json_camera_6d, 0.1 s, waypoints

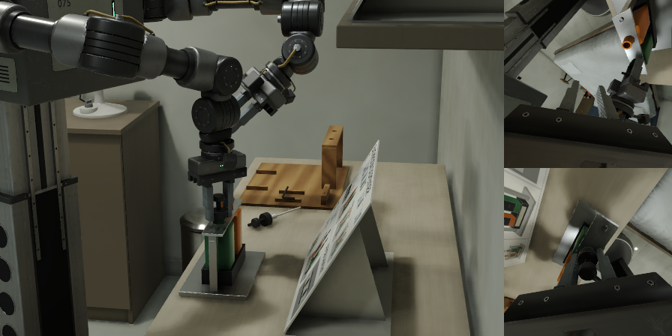R -68 91 1685, 1 96 29, -84 17 -51, 32. L -50 -98 1755, -73 68 3, 46 53 -72, 34. Camera 733, -1 -96 -29
{"right": {"position": [-0.068, 0.091, 1.685], "rotation": [0.538, 0.241, -0.808, -0.843, 0.167, -0.512], "gripper": 0.032}, "left": {"position": [-0.050, -0.098, 1.755], "rotation": [0.505, 0.507, 0.698, 0.460, 0.526, -0.715], "gripper": 0.034}}

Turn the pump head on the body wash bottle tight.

{"right": {"position": [-0.068, 0.091, 1.684], "rotation": [0.258, 0.279, -0.925, -0.966, 0.087, -0.243], "gripper": 0.000}, "left": {"position": [-0.050, -0.098, 1.754], "rotation": [0.506, 0.508, 0.697, 0.459, 0.526, -0.716], "gripper": 0.034}}
